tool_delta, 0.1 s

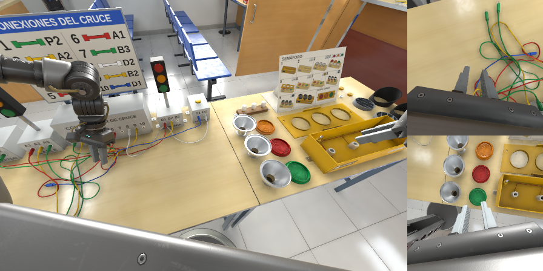R 431 316 250, -25 91 34, 81 0 59, 26. L -377 488 278, -13 89 -44, -96 0 29, 25. Base. Camera 614, 0 78 62, 100 0 0

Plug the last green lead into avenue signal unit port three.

R500501500 L500500500 B500500508
